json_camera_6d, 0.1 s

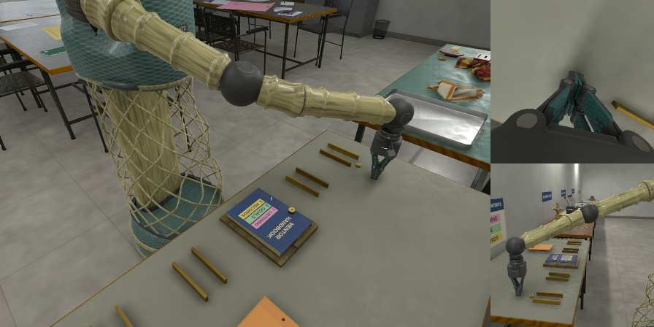R 457 30 999, 0 79 61, -87 -30 39, 0. Base. Camera 653, 0 -79 -61
{"arm": {"position": [0.457, 0.030, 0.999], "rotation": [-0.492, 0.531, -0.690, -0.871, -0.300, 0.390], "gripper": 0.000}, "base": [0.000, 0.000, 0.000]}

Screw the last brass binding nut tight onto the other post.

{"arm": {"position": [0.452, 0.010, 0.994], "rotation": [-0.396, 0.561, -0.727, -0.918, -0.241, 0.315], "gripper": 0.023}, "base": [0.000, 0.000, 0.000]}
